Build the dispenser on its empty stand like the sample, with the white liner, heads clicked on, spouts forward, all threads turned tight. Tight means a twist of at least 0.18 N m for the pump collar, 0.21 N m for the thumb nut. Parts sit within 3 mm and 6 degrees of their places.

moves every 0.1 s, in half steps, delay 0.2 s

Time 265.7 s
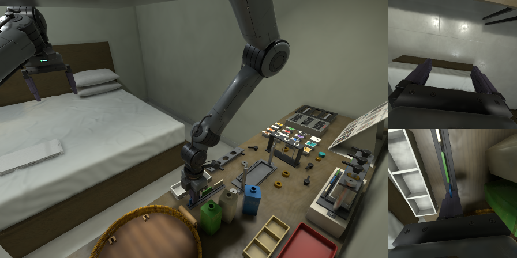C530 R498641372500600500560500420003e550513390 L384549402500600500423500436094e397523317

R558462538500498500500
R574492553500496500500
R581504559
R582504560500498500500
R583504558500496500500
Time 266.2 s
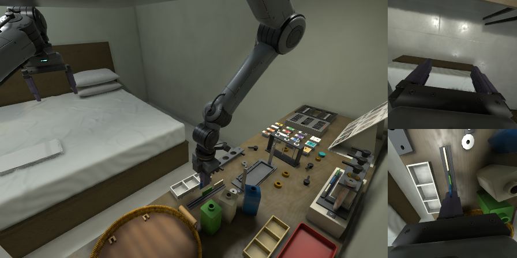C530 R515631384500600500561500421003e560499396 L384550402500600500423500436094e397523317

R584504556
R581504557501498498500
R581504557501496498500
R579506557
R581508557500498500500
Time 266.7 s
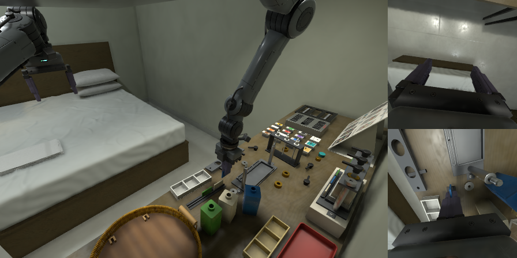C530 R538633400500600500564500423003e564491399 L384549402500600500423500436094e397523317

R581514557502496501500
R578520554
R565526543500498500500
R548526532
R524518517
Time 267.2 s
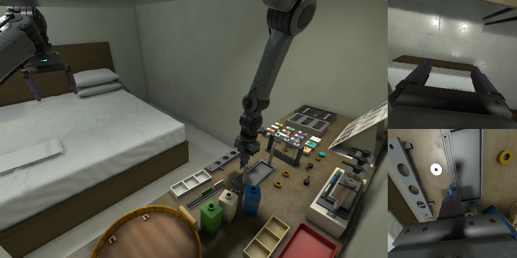C530 R558637414500600500566500425003e562494398 L384550402500600500423500436094e397523317

hold
hold
hold
R501508496
R500516494
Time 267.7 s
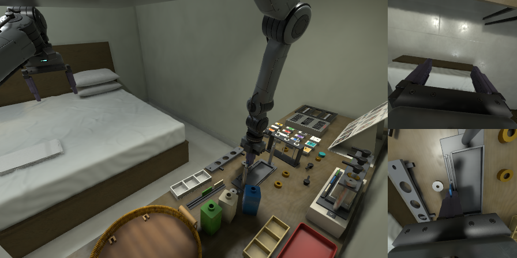C530 R562640418500600500566500425003e561497397 L384550402500600500423500436094e397523317

R498518495
R500516500
R500516500
R500514500
R500508500
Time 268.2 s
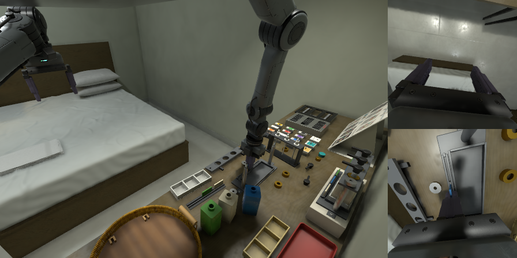C530 R562645417500600500566500425003e558502395 L384550402500600500423500436094e397523317

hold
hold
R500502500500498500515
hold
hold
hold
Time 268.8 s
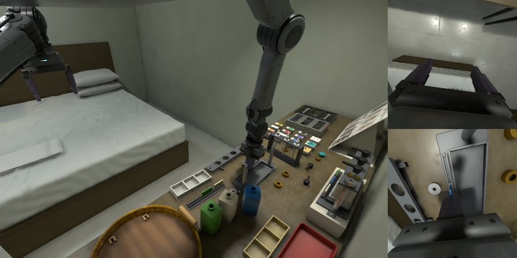C530 R562645417500600500567500425003e557503395 L384550402500600500423500436094e397523317

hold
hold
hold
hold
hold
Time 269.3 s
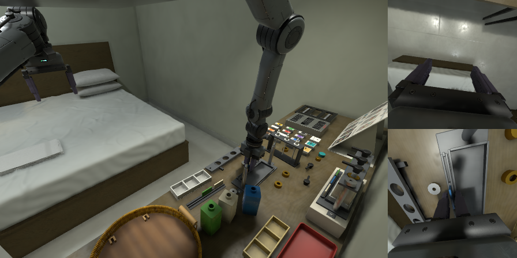C530 R562645417500600500567500425018e557503395 L384550402500600500423500436094e397523317

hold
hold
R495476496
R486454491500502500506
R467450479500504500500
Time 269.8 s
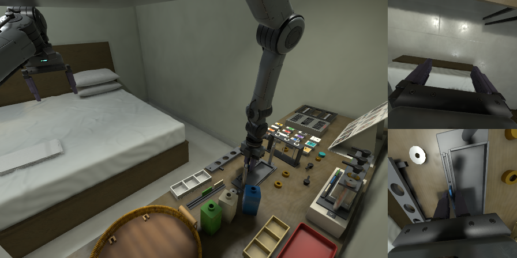C530 R562645416500600500567500425018e559500396 L384550402500600500423500436094e397523317

R442460462500504500500
R426476452500504500500e509472512
R425486449500504500500
R424494451500504500500
R424502451497506501500
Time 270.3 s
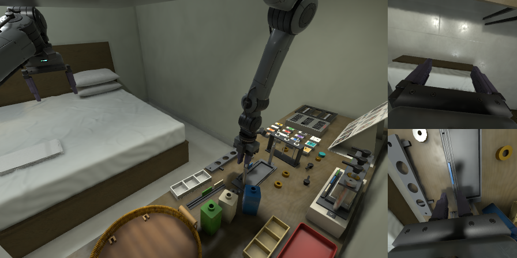C530 R548634408500600501564500423024e564490399 L384550402500600500423500436094e397523317

R422512450
R428520452500504500500
R439524458500504500500
R455524471
R477514487500502500500
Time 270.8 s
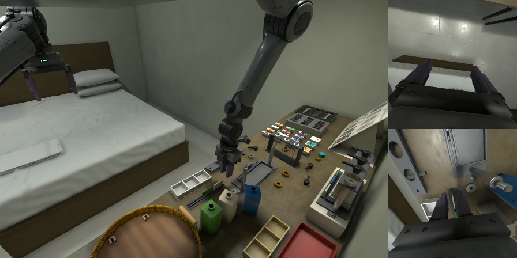C530 R526637393500600500560500420024e560499396 L384550402500600500423500436094e397523317

hold
hold
R501500498
hold
hold
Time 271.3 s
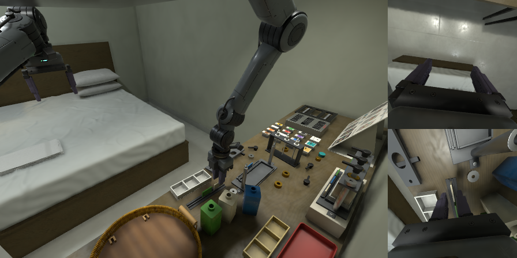C530 R523639391500600500560500420024e559501395 L384550402500600500423500436094e397523317

R500508500
R502516501
R502524501
R502526501
R500520500
R500512500
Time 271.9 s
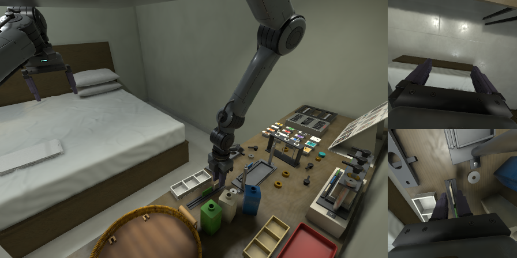C530 R524643391500600500560500420024e557505393 L384550402500600500423500436094e397523317

hold
hold
R500500500500500500476
hold
hold
hold
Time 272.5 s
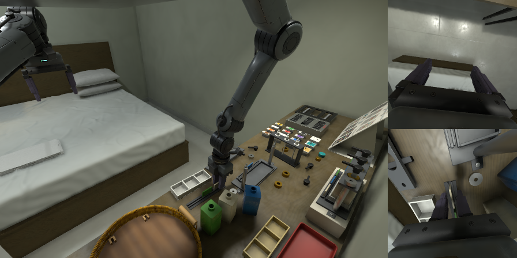C530 R524645391500600500560500420024e556506393 L384550402500600500423500436094e397523317

hold
hold
hold
hold
R501470503
R509442505
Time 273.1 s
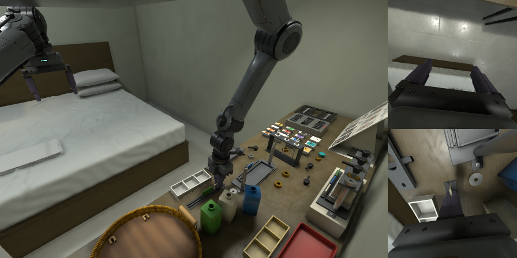C530 R523645391500600500560500420003e556506393 L384550402500600500423500436094e397523317

R535436521500496500500
R559444532500494500500
R576466543500494500500
R585490548500494500500
R585506548500492500500
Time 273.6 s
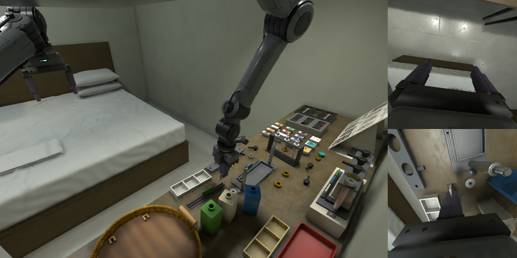C530 R535631398500600500562500422003e564491398 L384549402500600500423500436094e397523317

R577516545500492500500
R549538529
R518554509
R501540498
hold
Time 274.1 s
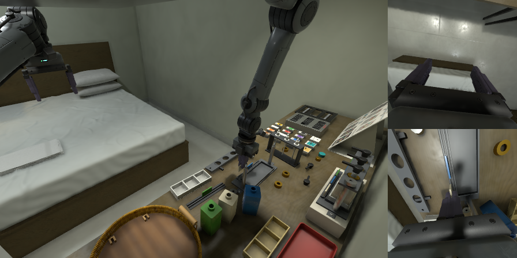C530 R551637407500600500566500425003e563495397 L384550402500600500423500436094e397523317

hold
hold
hold
hold
R500502500
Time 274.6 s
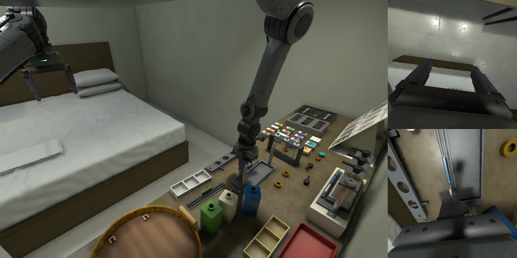C530 R551641407500600500566500425003e562497396 L384550402500600500423500436094e397523317

R500506500
R500512500
R500514500
R498514499
R500512500
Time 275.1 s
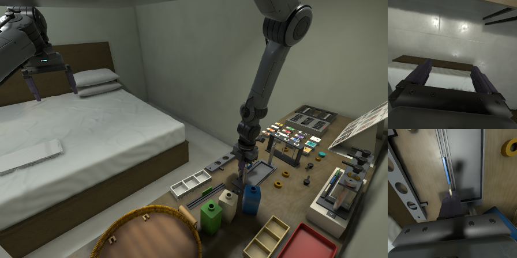C530 R551643407500600500566500425003e561499395 L384550402500600500423500436094e397523317

R500508500
hold
hold
R500502500500500500515
hold
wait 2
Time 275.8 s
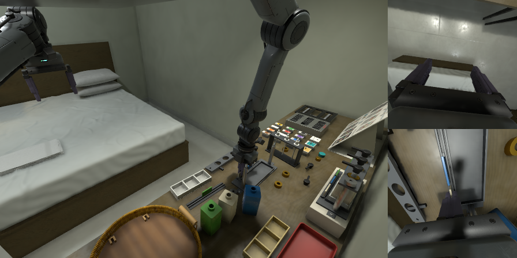C530 R551644407500600500566500425003e560500395 L384550402500600500423500436094e397523317

hold
hold
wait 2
R498472499
R494444498500500500506
R477440487
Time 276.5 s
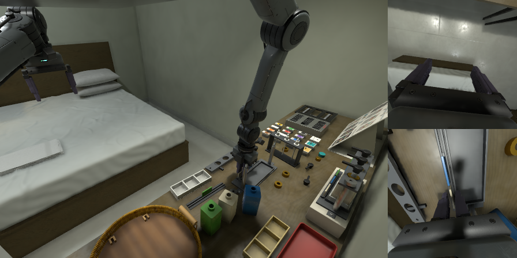C530 R551640407500600500566500425018e561498395 L384550402500600500423500436094e397523317

R450454469500502500500e512460519
R427478454500504500500
R419496449500506500500
R416508444500506500500
R415514448500504500500
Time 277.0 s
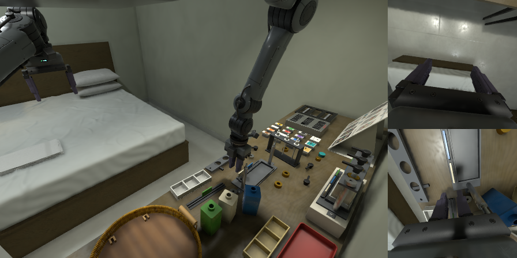C530 R534633396500600500563500423024e564491399 L384550402500600500423500436094e397523317

R414518449499504502500
R418520451499506502500
R431522456
R447522466500502500500
R473514482
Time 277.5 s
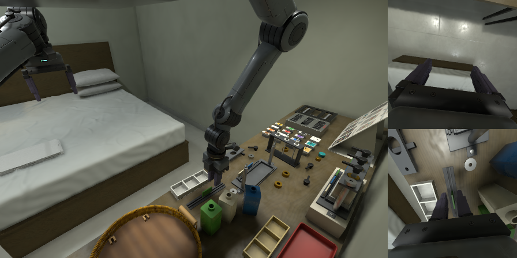C530 R514637384500600500560500420024e558504394 L384549402500600500423500436094e397523317

hold
hold
hold
R500508500500502500500
R500516500
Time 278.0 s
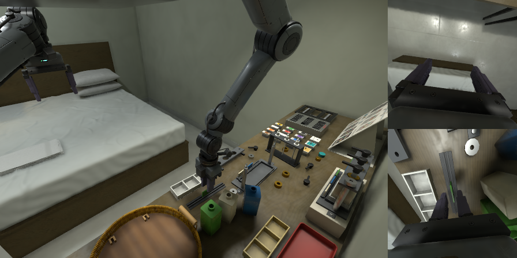C530 R511639382500600500560500420024e556507392 L384550402500600500423500436094e397523317

R500522500
R500526500
R500520500
R500512500
hold
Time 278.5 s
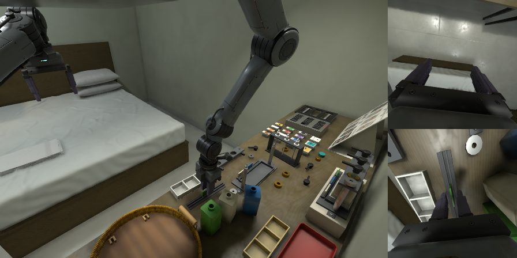C530 R511645382500600500559500420024e553510390 L384550402500600500423500436094e397523317

hold
R499500502500500500476
hold
R500500500
hold
hold
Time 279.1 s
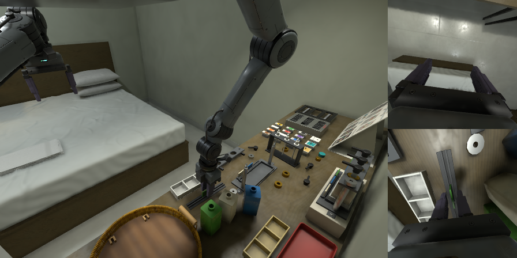C530 R511645382500600500559500420024e553511390 L384550402500600500423500436094e397523317

hold
hold
hold
R503468503
R510438508
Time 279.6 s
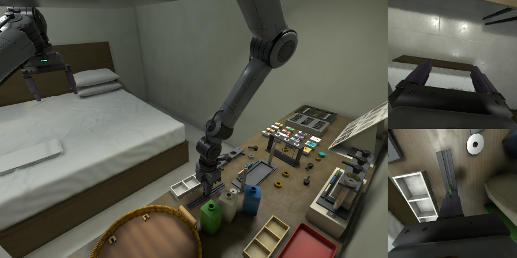C530 R511645382500600500559500420003e553511390 L384550402500600500423500436094e397523317

R533430525
R556438538500498500500
R574452553500496500500
R582468560
R585474559498498499500
